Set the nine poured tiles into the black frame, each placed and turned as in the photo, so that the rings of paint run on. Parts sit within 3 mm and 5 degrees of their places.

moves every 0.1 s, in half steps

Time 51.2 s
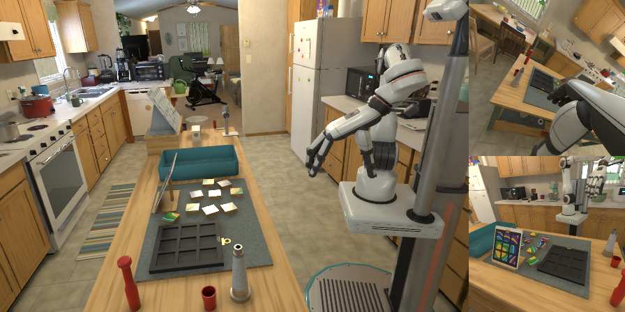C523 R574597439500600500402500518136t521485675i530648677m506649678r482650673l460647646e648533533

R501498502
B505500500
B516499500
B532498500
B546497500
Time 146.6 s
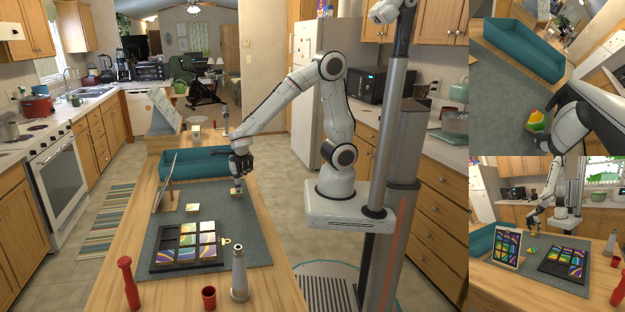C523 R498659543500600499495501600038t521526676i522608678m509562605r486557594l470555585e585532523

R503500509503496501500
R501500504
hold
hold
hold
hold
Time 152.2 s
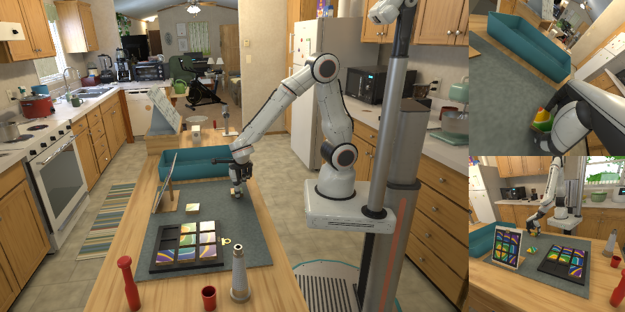C523 R496668544500600500494500600038t521526677i521607679m509562606r486557594l469555584e579534522

Rt501507499i501494499m500500499
R503498501t500504500i500496500m500501500
R503496501t500503499i500495499
R503484501t500507499i500491499m500500498r500500498l501500498
R500468500t501512498i501487497m500499495r500500496l501501496
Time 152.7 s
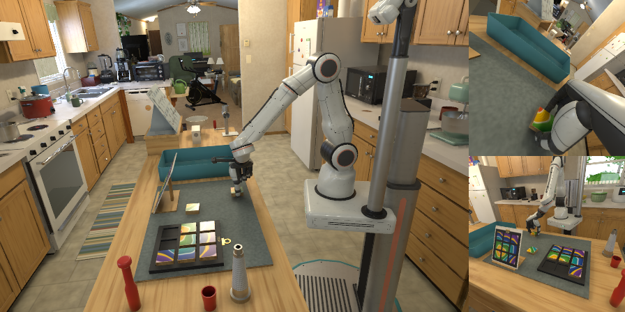C523 R496666544500600500493500600032t521530676i521602678m509562604r486557592l470555583e580534522

R495456493500492500500t501512498i501487497r500500496
R488454485500482500500i501488498m500500495r500500496l501501496
R476464473500464500500t501513498m500500495r500500496l501501497
R463476460499446498500r500501496l501501497
R454486448501432497500m500500496r500501496l500501497
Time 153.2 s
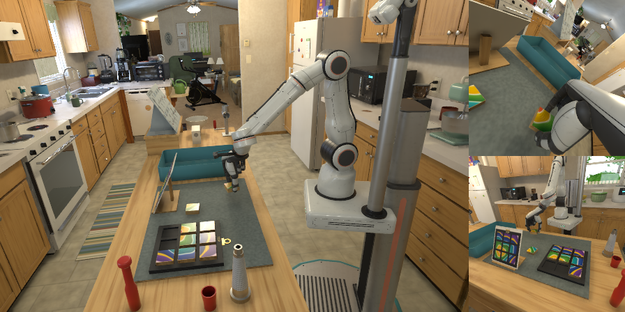C523 R490656537501600501462500592031t521530676i521602678m509561596r486558586l470557577e588532523

R447490440500424500500i502488498m500500496r500501496l500501497
R446492436500420500500
R444492437498418501500m500501496r499501496l500501497
R447492438498422501500
R450494441498426501500
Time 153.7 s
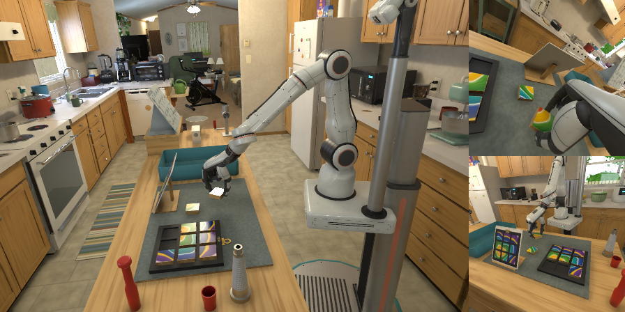C523 R475655520502600504409501542031t521530676i522602678m509563590r486559581l469559573e590532523

R457496449498434501500m500502498r500502499
R465496459497446503500
R469496466497456503500
R474498473497464503500
R479498478496468501500
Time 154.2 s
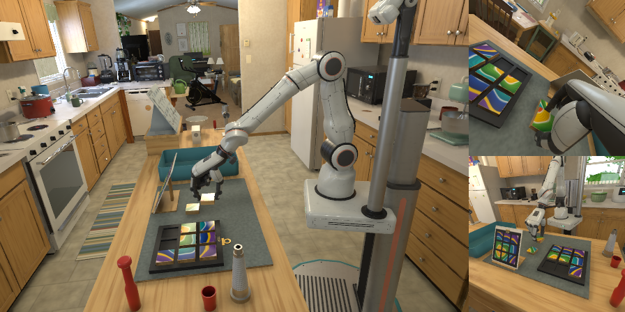C523 R466654510501600505400501499032t521530676i522602678m509564589r486560580l469559573e584533523

R479498478498470501500
R479500478498470501500
R481500477498470501500
R481500477498470501500
R479498476496468501500
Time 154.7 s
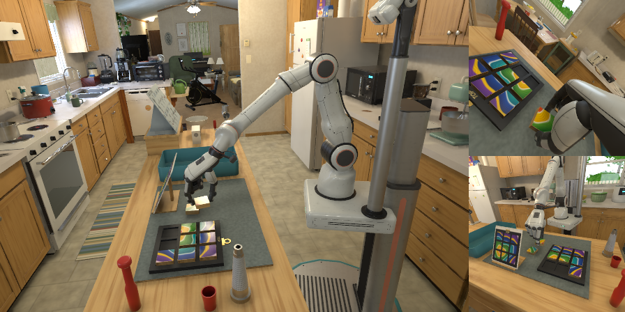C523 R460654504499600506405501470032t521530676i522602678m509564589r486560580l469559573e578534523

R476500473496464501500
R472500468499460503500
R467500461499452503500
R461500454498442501500
R455502450496434501500
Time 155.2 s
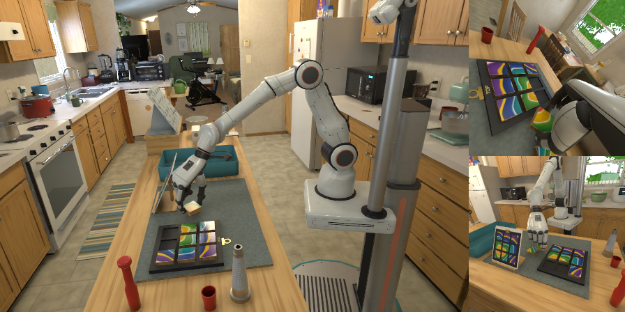C523 R450655493496600506428501430032t521530676i522602678m509564589r486560580l469559573e565539523

R451506445496428501500
R451506445496428501500
R453506444496428501500
R457506449496434501500
R461510456496442501500
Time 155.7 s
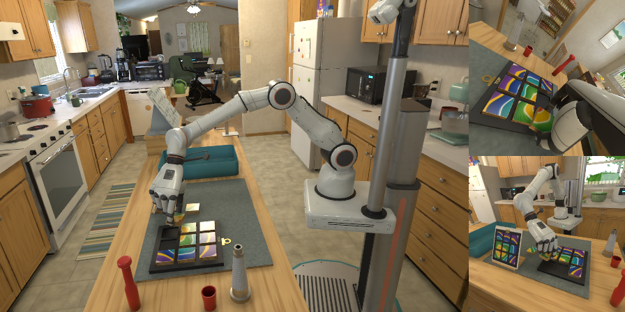C523 R437656478492600502486501401032t521530676i522602678m509564589r486560580l469559573e541556520

R467514465498450501500
R479520476497466499500
R488522485497480499500
R495516493498490501500
R499506498
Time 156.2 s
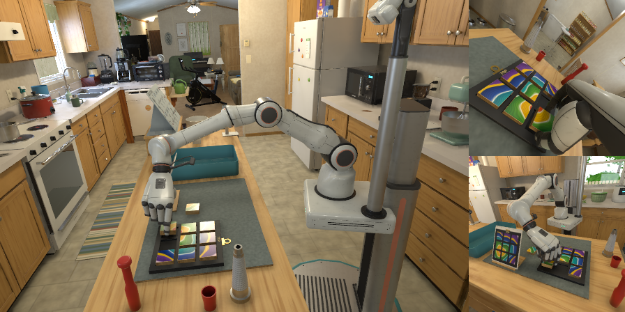C523 R432661473492600500510500400032t521530676i522602678m509564589r486560580l469559573e529571517

R500500500498500501500
hold
hold
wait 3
R503496503
hold
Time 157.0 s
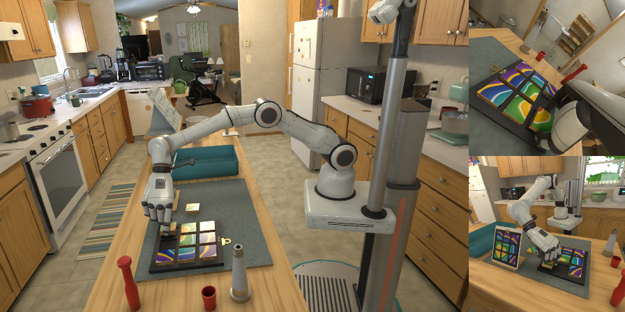C523 R432661473492600499510500400032t521530676i522602678m509564589r486560580l469559573e528572517

hold
hold
R506500504
R507504508501500502500
R506504506
hold
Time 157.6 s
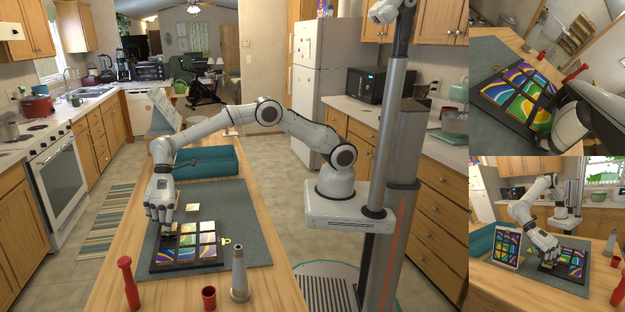C523 R433662474491600499509500400032t521530676i522602678m509564589r486560580l469559573e529571517

R501498502
R501500502
hold
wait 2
R503498501
R502500499
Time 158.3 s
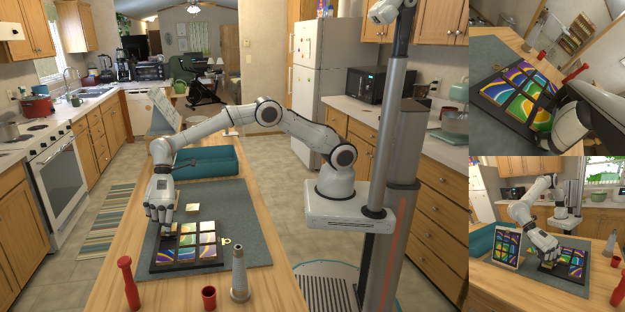C523 R433663474491600499510500400032t521530676i522602678m509564589r486560580l469559573e529571517

R502502499
R503504501
R505502502
R508502504
R507500502
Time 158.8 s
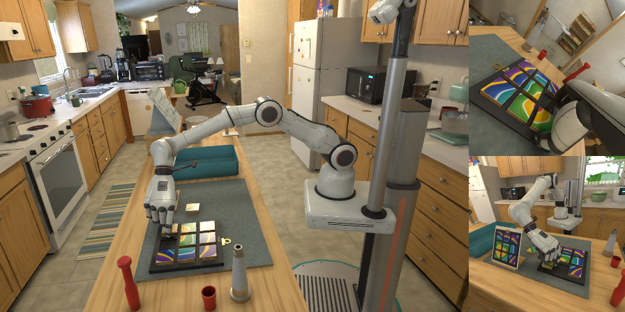C523 R433664474491600499510500400032t521530676i522602678m509564589r486560580l469559573e529571517

R504500501
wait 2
R503498501t501506499i501494499
Rt500501500i500500501
Rt500499500i500501500
R503494503t500499500i500502500
R503486503t500498500i500502500
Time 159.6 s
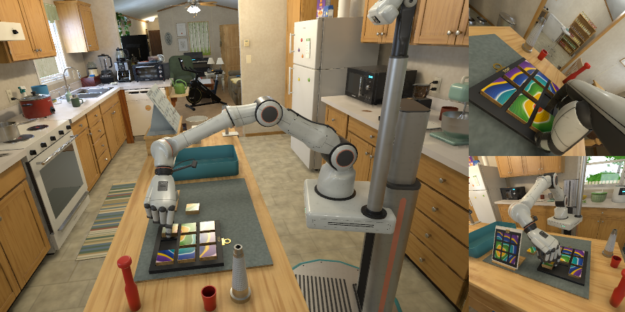C523 R433664474491600499510500400035t521528677i521604678m509564589r486560580l469559573e529570517

R501474504t500497500i500502500
R504472511499500503500t500497500i500503500m500499502r500499501l500499501
R510474522500498506500m500499507r500499502l500499502
R521476541500496511500m500497510r500498509l501497507
R531476557497494516500m500498511r500500507l501499505
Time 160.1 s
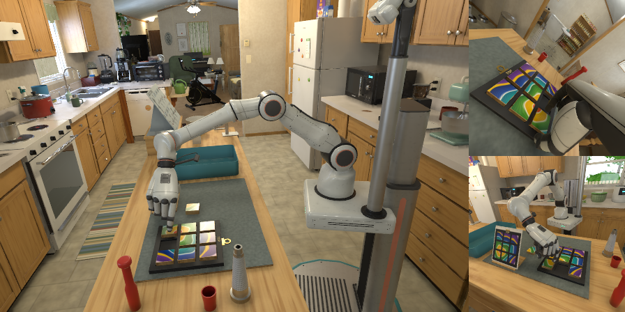C523 R435658478486599499511500401039t521525677i521608679m509563595r486558584l469557576e534564520

R537482576496494518500m500500508r500499505l500499503
R541486585497496520500m500500506r500500503l500500502
R540496590498500520500l500500502
R537506589500504517500r500500503l501500502
R531514582499508515500r500500503l501500502
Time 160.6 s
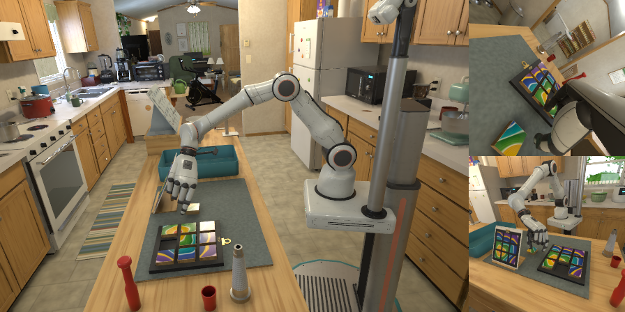C523 R444656501467594496513500401038t521525677i521608679m509561605r486558591l469556581e549549529

R525518572498510513500l500500502
R517516555501510508500r500499502l500500502
R510512535501508504500l500500502
R505506520501506502500
Rl501499501
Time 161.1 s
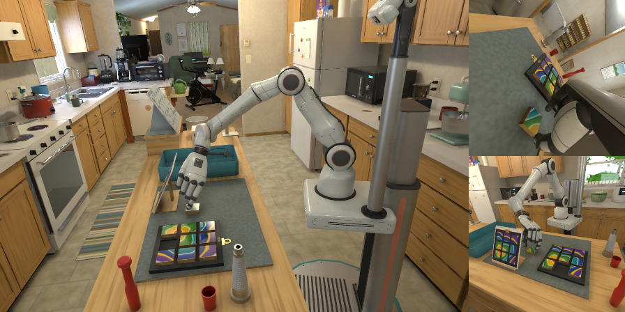C523 R447660514460592498505499400038t521525677i521608679m509561605r486557594l469556584e554546534

hold
hold
hold
R510512503
R514526504
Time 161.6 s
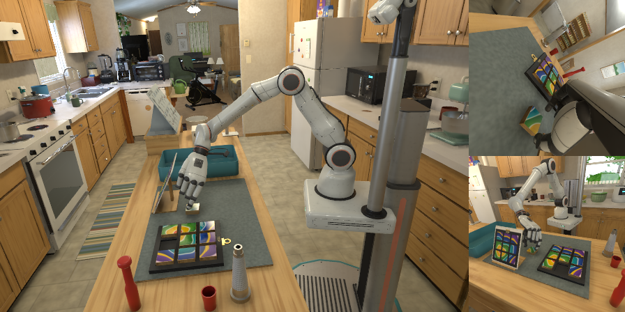C523 R448661514460592498504500400038t521525677i521608679m509561605r486557594l470555584e554546534

R512534504501500502500
R507532502
R504526501
R503516501
R503506501
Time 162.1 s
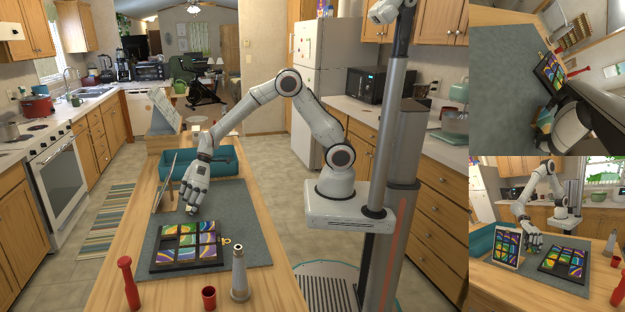C523 R449668514459591498504500400038t521525677i521608678m509561605r486557594l470555584e552547534

hold
Ri500500499
Rt501500500
hold
R503496501
R503490501
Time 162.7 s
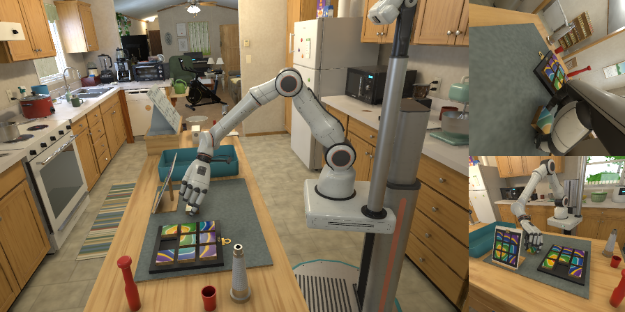C523 R449668514459591499504501400038t521525676i521608677m509561605r486557594l470555584e552547534

hold
hold
R502496499
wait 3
Rt500505500i500496500
hold
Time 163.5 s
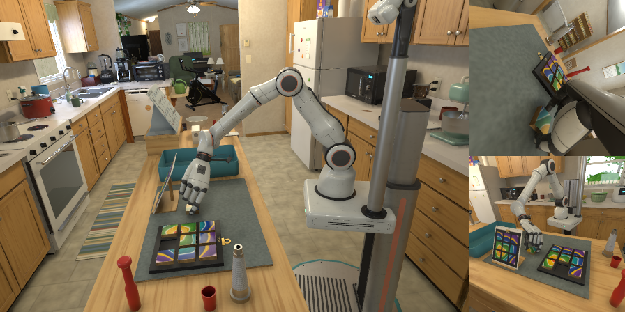C523 R449667514459591498504500400037t522526677i521607677m509561605r486557594l470555584e552547534

Rt500505500
Rt500504500i500497500
Rt500502500i500499500
Rt500505499i501495499m500500498r500501498l500500498
Rt501509498i502490499m500499495r500500496l501500496
Rt501510498i501490499r500500496
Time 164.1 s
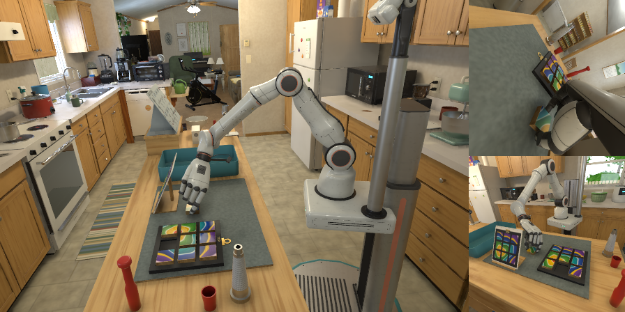C523 R449667514459591498504500400031t521531676i522604677m509561603r486557592l470555582e552547534

Ri501490499m500500495r499500496l501501496
Rt501510499i501489499m500500495r499500496l501501496
R501490502r500500496
R501476502m500500496r500501496l500501497
R501460496500504500500m500500496r500501496l500501497
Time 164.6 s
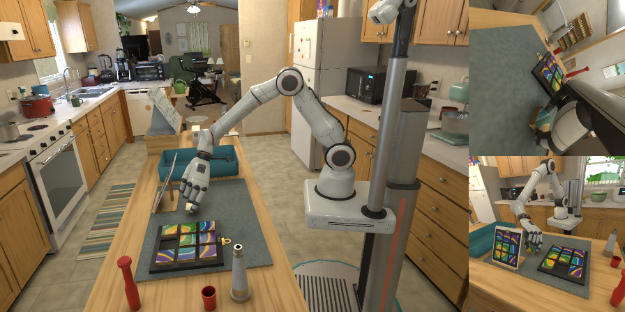C523 R449665514459591498504500400030t522531677i522603678m509561595r486557585l470557577e553546534

R499452485500510500500
R495454468498522501500m500501497r500501497l500501497
R488464447499536503500
R484476429499550503500m500502498r499502498l500501498
R482484417498558505500
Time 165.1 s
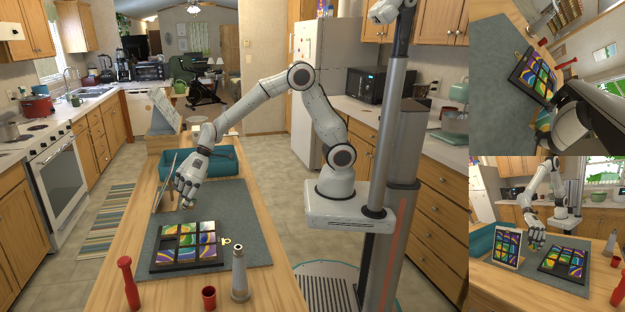C523 R446655504460591508478499403031t522531677i522603678m509562591r486559581l469558573e562541527

R483490421498556507500m500502498r499502498l500501499
R487494433500548506500
R488494443500540506500
R492496458500530506500
R494496470501520504500
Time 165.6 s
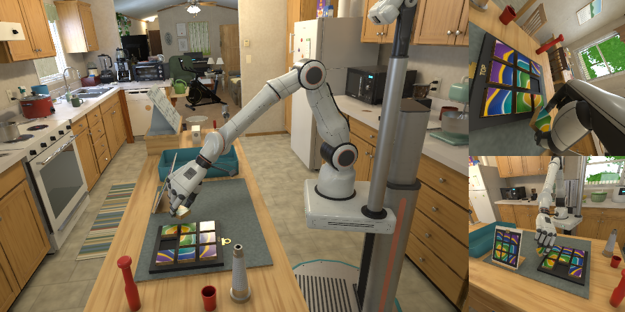C523 R442654488464590524439497420032t522531677i522603678m509564589r485560579l469559572e566539518

R495494479501516502500
R496494482499512504500
R498496484499510503500
R498498488501508502500
R499496490501506502500
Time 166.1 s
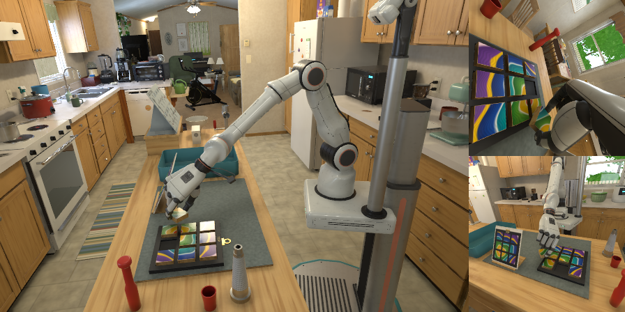C523 R440654483465589528431496428032t522531677i522603678m509564589r485560579l469559572e566539515

R499498492501506502500
R499496492501506502500
R501498491501508502500
R501496491501510502500
R500498487500512500500
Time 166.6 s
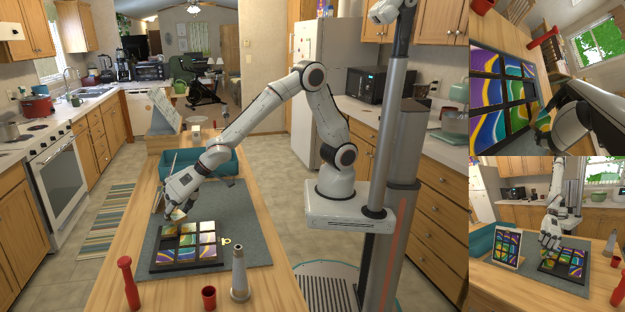C523 R440654480466589530427495432032t522531677i522603678m509564589r485560579l469559572e565540513

R494498483501514502500
R491500474501520504500
R487500462501530504500
R485498450501536504500
R481502439502544506500
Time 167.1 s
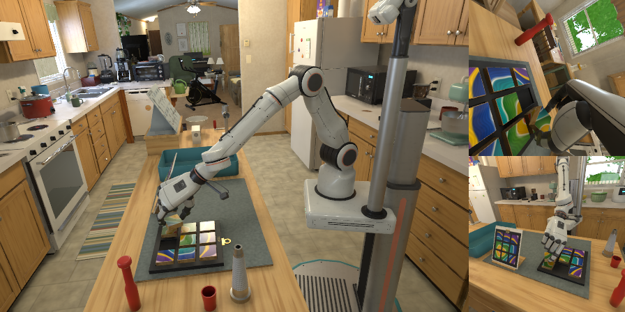C523 R437655472473589537413495450032t522531677i522603678m509564589r485560579l469559572e561544506

R479504433502550506500
R481510435504546505500
R485514446504538505500
R492520465503528503500
R496522478501518504500
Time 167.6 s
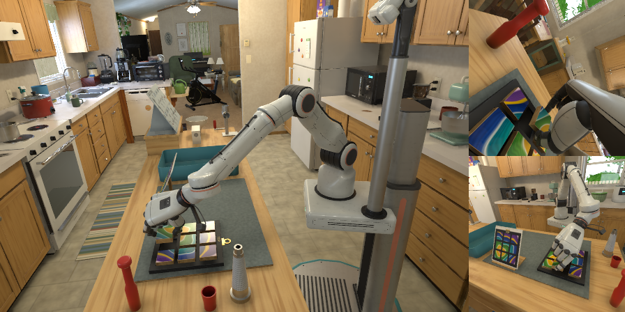C523 R433658457487587547401492487032t522531677i522603678m509564589r485560579l469559572e551557489

R499516490
R501508497501502502500
hold
hold
hold
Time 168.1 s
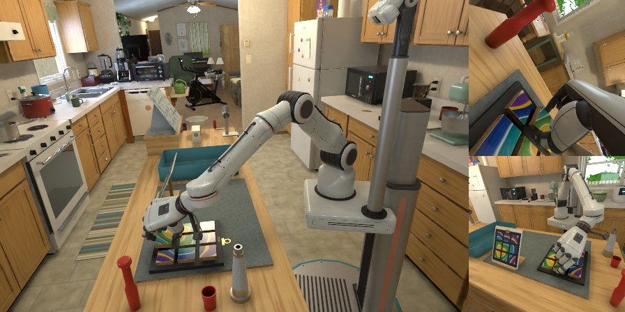C523 R432661456487587548401491490032t522531677i522603678m509564589r485560579l469559572e549560487

R501498497
R502500495499500503500
hold
R503500501
hold
hold
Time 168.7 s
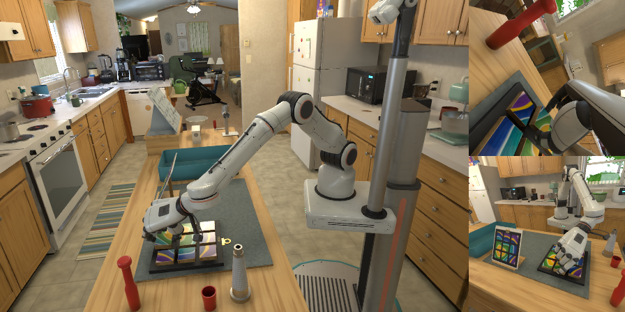C523 R432662455486587547401490490032t522531677i522603678m509564589r485560579l469559572e549560486

R503498501
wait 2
R503502503
R505506502
R504504501
R503500497
